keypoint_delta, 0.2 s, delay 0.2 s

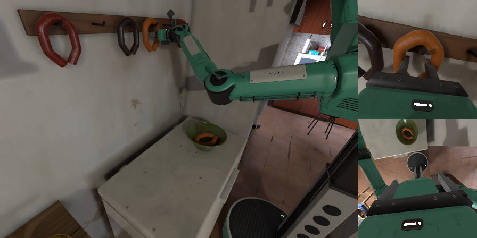R 470 -147 805, 0 100 0, 56 0 83, 110. L -143 75 971, -82 5 57, 57 0 82, 43. Camera 734, 3 53 85, 100 -5 0

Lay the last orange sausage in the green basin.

R501500500499500500499500500 L541477472503498504498498497
